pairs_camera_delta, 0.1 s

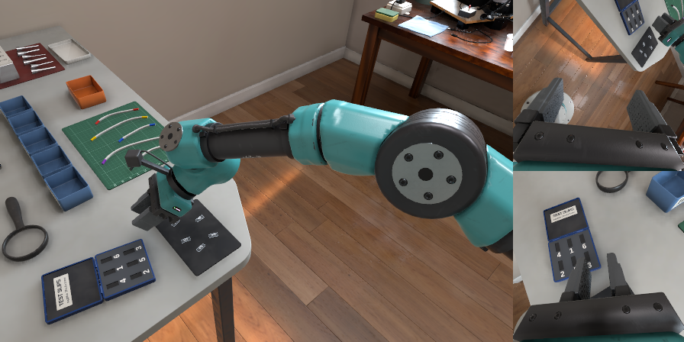R -224 88 719, -76 59 27, -29 -67 68, 27. L -80 243 310, -31 26 92, 33 -87 36, 94. Camera 643, 2 -72 -69

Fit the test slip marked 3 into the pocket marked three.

R: position x=+23 y=+5 z=-3 rotation rx=+0.0 ry=-6.2 rz=-6.2
